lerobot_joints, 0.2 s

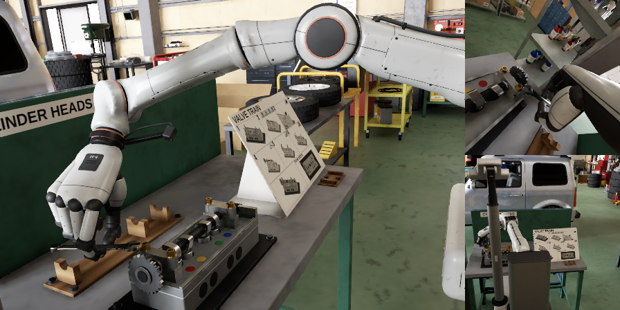R joints -14 64 45 17 90 -135, 722 325 108, 4 9 -100, -31 95 7, 0, tips 25 52 154, 26 81 156, 9 64 89, -14 62 79, -31 59 72. Torso joints 570. Base. Camera 189 764 476, 48 -83 -29, -87 -48 -6
{"j1.pos": -14.2, "j2.pos": 64.0, "j3.pos": 45.3, "j4.pos": 16.7, "j5.pos": 89.7, "j6.pos": -135.0, "grip.pos": 0, "thumb_x.pos": 24.9, "thumb_y.pos": 52.2, "thumb_z.pos": 153.5, "index_x.pos": 25.7, "index_y.pos": 81.5, "index_z.pos": 156.1, "middle_x.pos": 9.1, "middle_y.pos": 63.5, "middle_z.pos": 89.4, "ring_x.pos": -14.4, "ring_y.pos": 61.5, "ring_z.pos": 79.0, "little_x.pos": -31.4, "little_y.pos": 59.3, "little_z.pos": 71.9, "t1.pos": 570.3, "forward.pos": 0.0, "left.pos": 0.0, "turn_left.pos": 0.0}

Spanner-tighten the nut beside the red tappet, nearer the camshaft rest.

{"j1.pos": -14.2, "j2.pos": 63.2, "j3.pos": 46.9, "j4.pos": 17.2, "j5.pos": 89.3, "j6.pos": -135.4, "grip.pos": 0, "thumb_x.pos": 26.4, "thumb_y.pos": 61.6, "thumb_z.pos": 149.5, "index_x.pos": 27.8, "index_y.pos": 69.9, "index_z.pos": 150.1, "middle_x.pos": 9.1, "middle_y.pos": 63.6, "middle_z.pos": 89.4, "ring_x.pos": -14.6, "ring_y.pos": 61.9, "ring_z.pos": 78.6, "little_x.pos": -30.7, "little_y.pos": 59.3, "little_z.pos": 72.0, "t1.pos": 570.3, "forward.pos": 0.1, "left.pos": 0.1, "turn_left.pos": 0.0}
